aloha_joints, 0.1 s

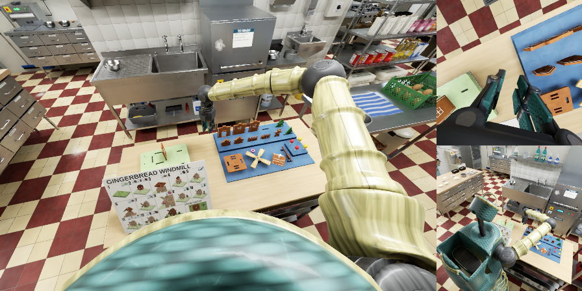R joints 98 20 62 84 101 66 -89, 820 0 1013, 0 1 -100, -51 -86 -1, 26. Torso joints 828. Base. Head -5 50. Camera 127 -7 1672, 64 -5 -77, -8 -100 0
[1.714, 0.345, 1.087, 1.468, 1.763, 1.150, -1.562, 0.23, 0.828, 0.000, 0.000, 0.000, -0.079, 0.874]

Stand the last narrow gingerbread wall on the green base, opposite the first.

[1.721, 0.403, 1.070, 1.459, 1.774, 1.153, -1.499, 0.24, 0.828, 0.000, 0.000, 0.000, -0.079, 0.874]
